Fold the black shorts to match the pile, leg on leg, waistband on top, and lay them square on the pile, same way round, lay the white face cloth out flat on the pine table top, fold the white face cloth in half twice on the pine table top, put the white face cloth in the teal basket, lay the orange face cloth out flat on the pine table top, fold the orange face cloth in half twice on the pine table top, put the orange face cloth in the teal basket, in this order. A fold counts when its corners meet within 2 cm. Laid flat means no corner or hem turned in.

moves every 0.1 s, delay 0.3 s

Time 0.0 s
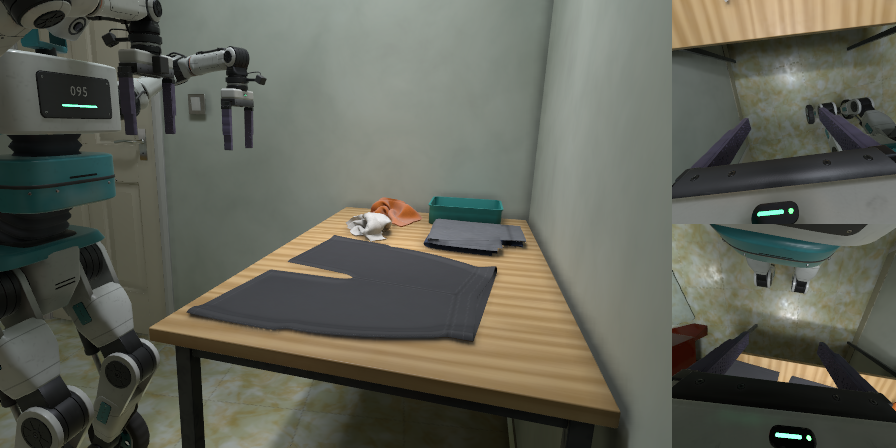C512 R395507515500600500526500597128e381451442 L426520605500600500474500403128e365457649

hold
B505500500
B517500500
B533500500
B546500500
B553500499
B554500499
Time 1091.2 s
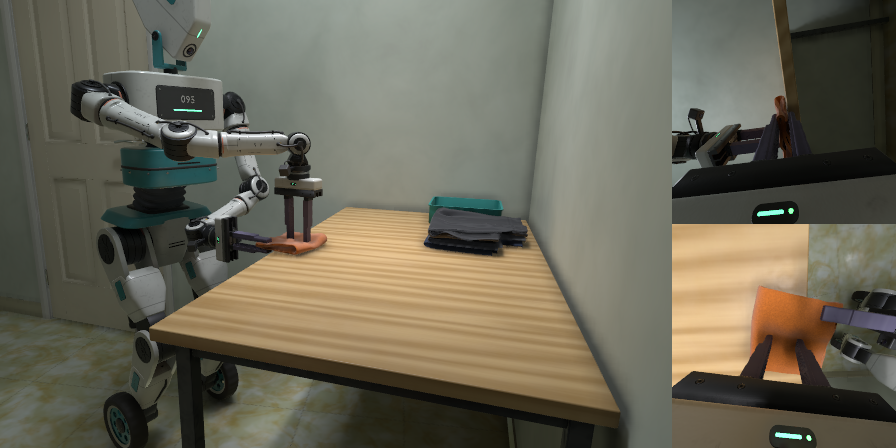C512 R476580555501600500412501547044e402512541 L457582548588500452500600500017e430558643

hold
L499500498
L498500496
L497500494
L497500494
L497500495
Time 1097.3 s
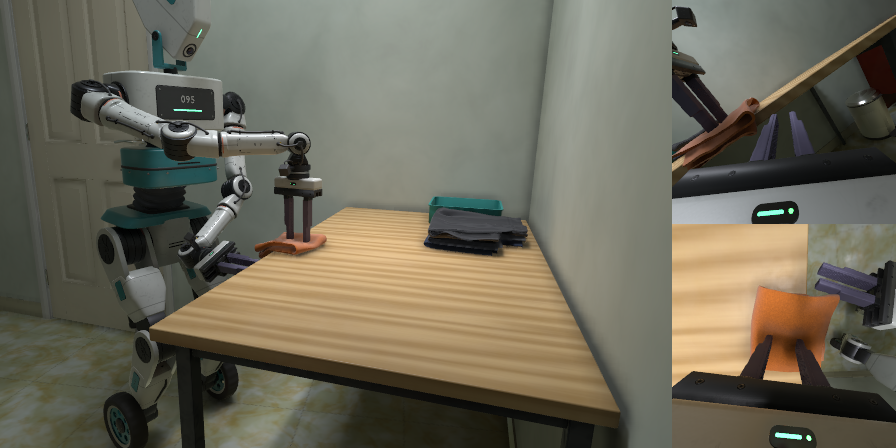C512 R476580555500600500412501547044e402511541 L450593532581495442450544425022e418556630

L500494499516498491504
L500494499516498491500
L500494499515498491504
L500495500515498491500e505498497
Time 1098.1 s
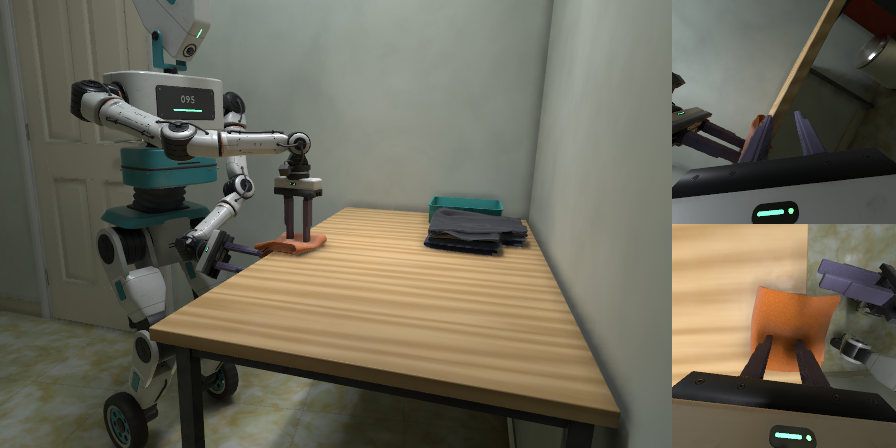C512 R476580555500600500412501547044e402512541 L450589532584498445470582451041e420555629

L501494500515498491519
L502494501515497492500
L504494504515496493517
L507494507514496493500
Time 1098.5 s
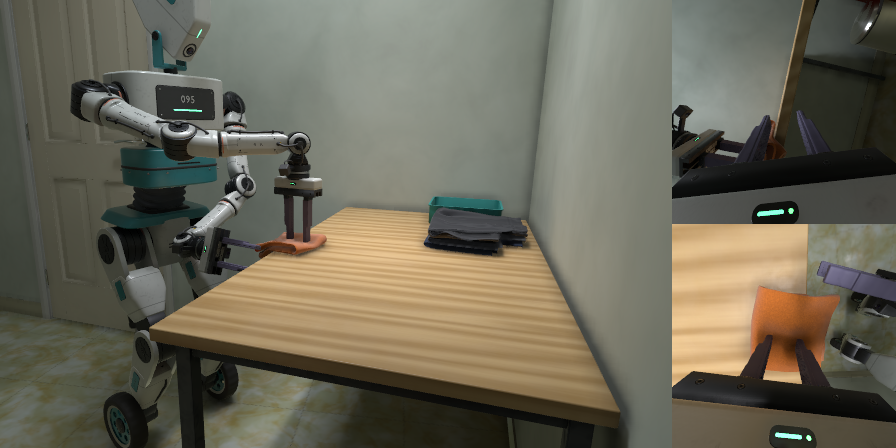C512 R476580555500600500412501547044e402511541 L450586532585498447484595472049e421554628

L509496511512496494500
L510499514507497497500
L510500515
L509500516500499500500
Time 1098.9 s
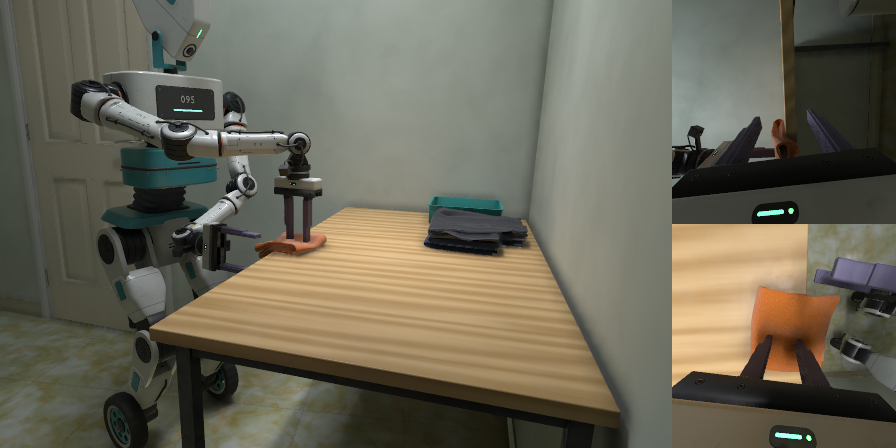C512 R476580555500600500412501547044e402512541 L452583533587499451497600494085e423554628

L508500517
L508500517500498500500
L508500516
L506500513
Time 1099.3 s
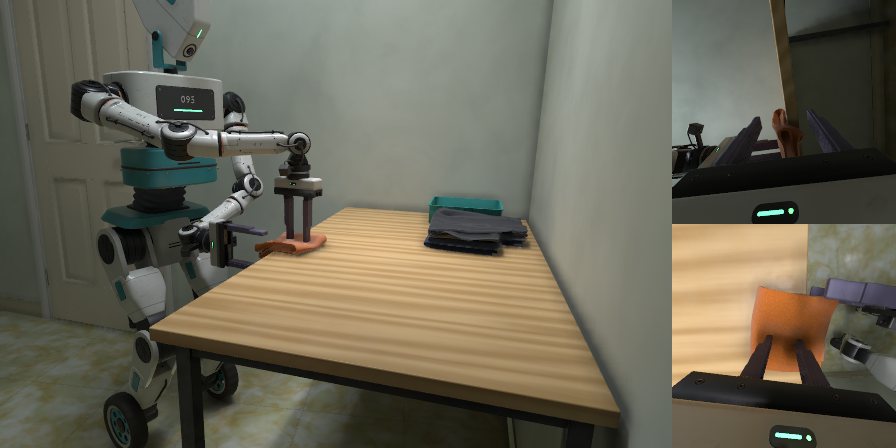C512 R476580555500600500412501547044e402512541 L456583540589500454500600500085e427555633

L504500510
L502500505
hold
hold
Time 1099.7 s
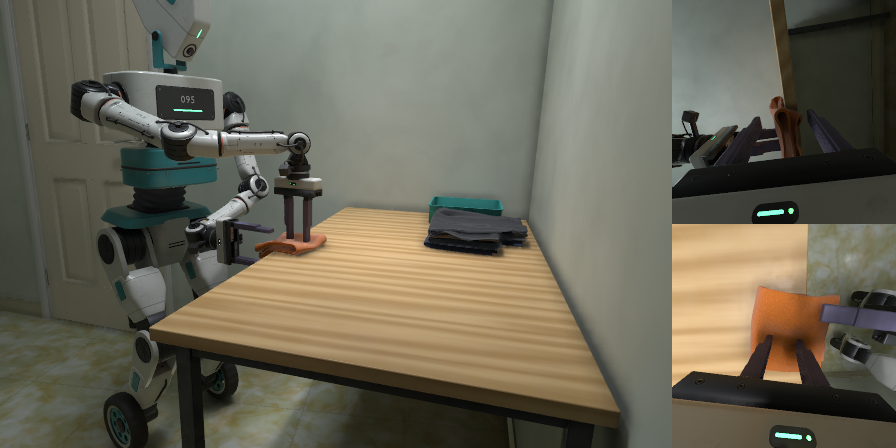C512 R476580555500600500412501547044e402512541 L459583546589501455499600500085e431556639

L500500500499499500487
hold
L500500500500500500500
hold
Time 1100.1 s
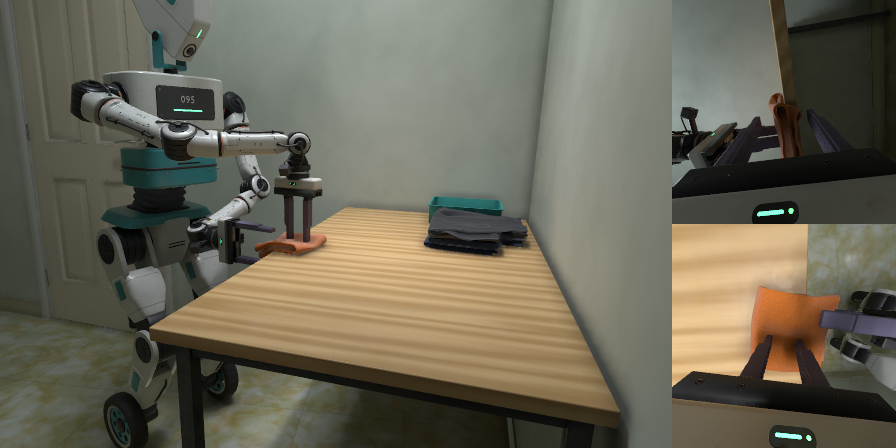C512 R476580555500600500412501547044e402512541 L459583548589500455500600500085e431557640

hold
hold
L500500500500500500487
hold
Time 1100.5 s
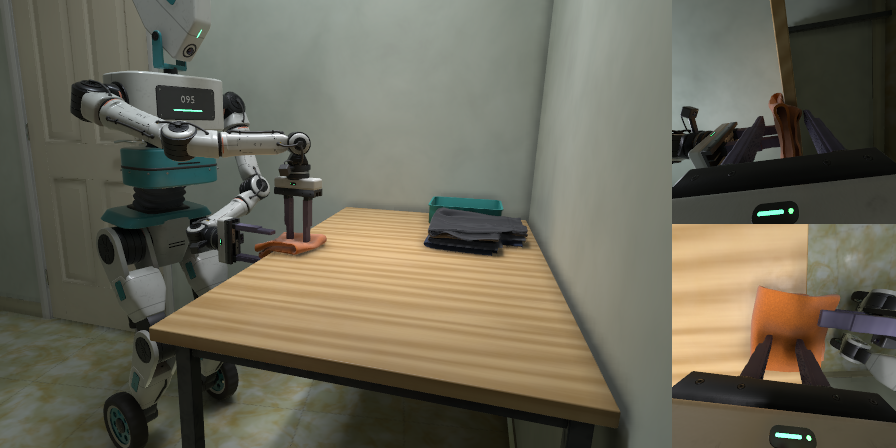C512 R476580555500600500412501547044e402512541 L459583548590500456500600500072e431557640

L499500501500500500487
L498500501
L498500501500500500489
L497499501
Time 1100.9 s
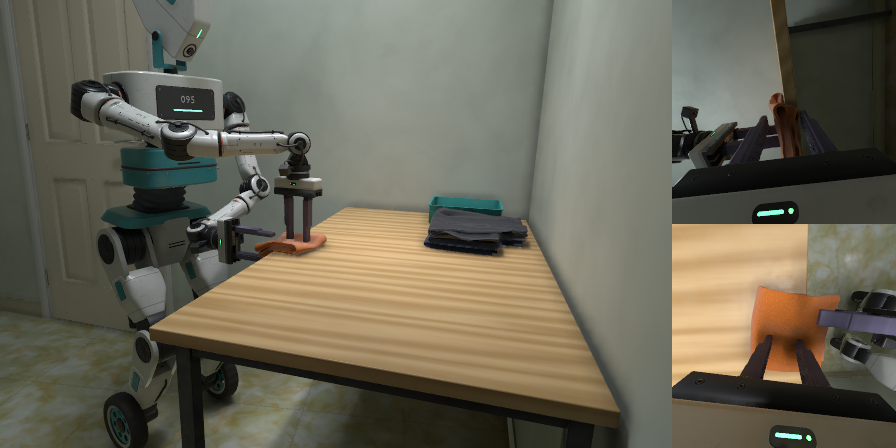C512 R476580555500600500412501547044e402512541 L459583548590500456500600500049e431557640

L497499501500500500490
L497500501500500500490e501499498
L498500501
hold
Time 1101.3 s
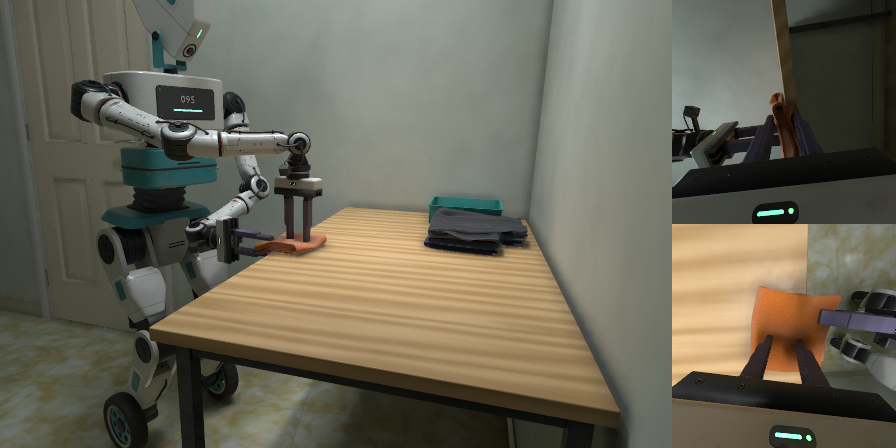C512 R476580555500600500412501547044e402512541 L458583548590500456500600499026e431557641

hold
L500500500500500500497
L499500500
L499500500500500500497
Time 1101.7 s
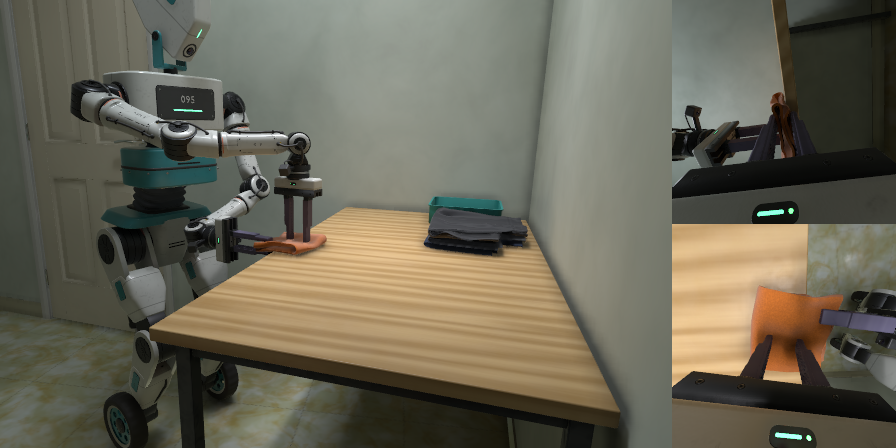C512 R476580555500600500412501547044e402512541 L457582549590500456500600499025e431557640

L499500500
L499500501
hold
hold
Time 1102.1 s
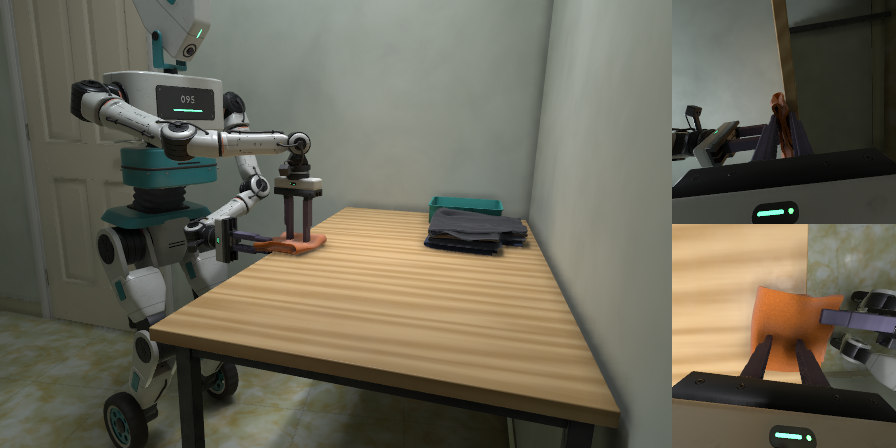C512 R476580555500600500412501547044e402512541 L457582549590500456500600499020e431557640

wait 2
Le506495493
L499500499e510492490
Le507494491
L499500496
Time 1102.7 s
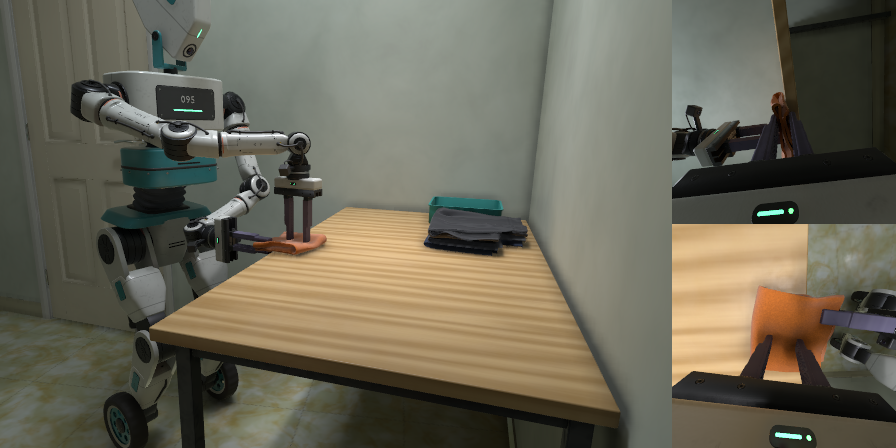C512 R476580555500600500412500547044e402512541 L457582549590500456500600499020e431557640

L498500494
L497500493
L496500493
L496500493
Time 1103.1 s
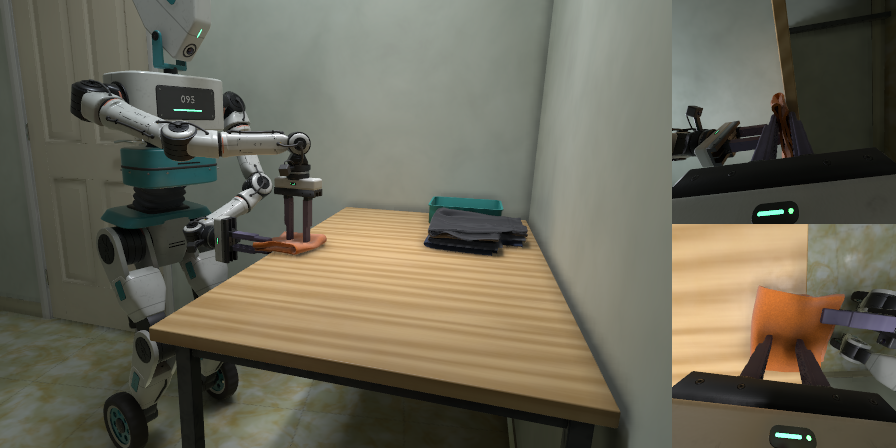C512 R476580555500600499412500547044e402511541 L457582548590500456500600499020e434554637

L496500493
L497500493
L497501493
L497500493
